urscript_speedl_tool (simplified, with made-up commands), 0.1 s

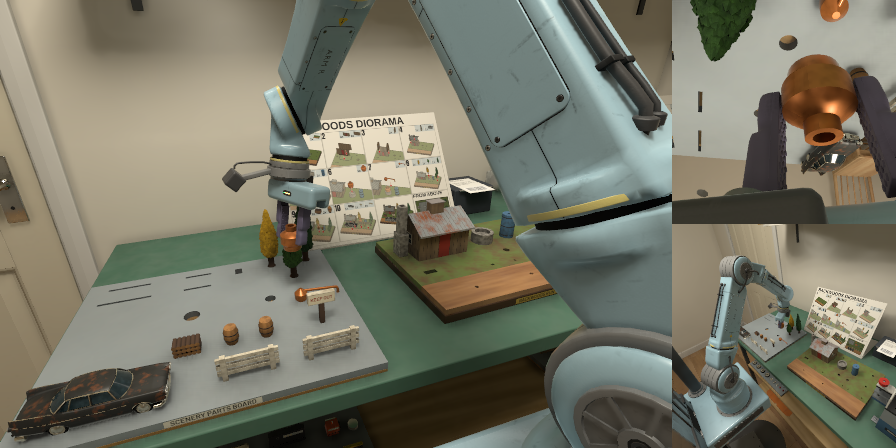R -95 242 551, -14 98 -15, 74 0 -67, 37. Base. Camera 370, -1 39 92, 100 3 0

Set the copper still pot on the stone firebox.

speedl(in_tool([0.181, 0.098, -0.118, 0.00, 0.00, 0.00]), a=5)
rq_move(138)
set_base([0.000, 0.000, 0.00])
